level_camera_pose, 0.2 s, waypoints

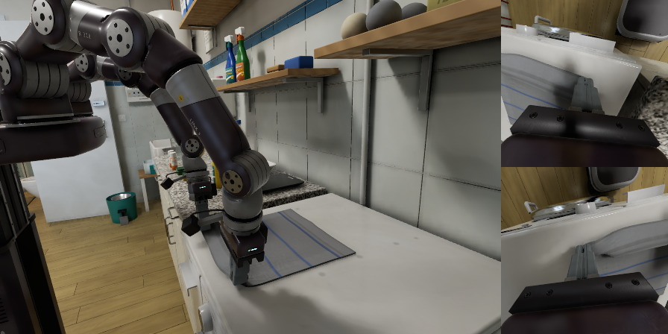R -44 326 453, -12 97 20, -39 -24 89, 3. L -150 327 683, 9 96 -27, -39 28 88, 3. Camera 357, -2 24 97, 100 6 0
R489582363488597520461476589003 L463582421509596473461528588003

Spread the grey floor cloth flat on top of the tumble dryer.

R485582362487597520461476589000 L460582420509596473461528588002
